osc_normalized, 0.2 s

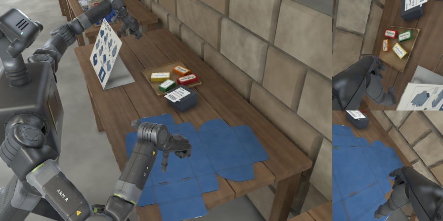R 462 -177 173, -1 0 -100, 83 56 -1, 72, tips 15 -12 123, 15 106 124, 6 44 75, -10 40 66, -21 39 60. L 406 674 275, -23 38 -90, -92 22 33, 31, tips 16 -15 109, 16 -79 110, 6 -43 74, -10 -40 66, -22 -39 60. Base. Camera 322 -920 973, 13 78 -61, 98 -20 -6

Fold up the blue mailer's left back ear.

[0.036, 0.188, -0.150, -0.003, -0.005, 0.411, -0.49, 0.000, 0.000, 0.000, 0.000, 0.000, 0.000, 0.000, 0.000, 0.000, 0.000, 0.000, 0.000, 0.000, 0.000, 0.000, 0.128, -0.326, -0.080, -0.075, -0.034, -0.093, 0.41, -0.002, -0.018, 0.004, 0.004, 0.023, 0.002, -0.002, -0.001, -0.010, 0.000, 0.000, -0.006, 0.002, -0.003, -0.006, 0.000, 0.000, 0.000]
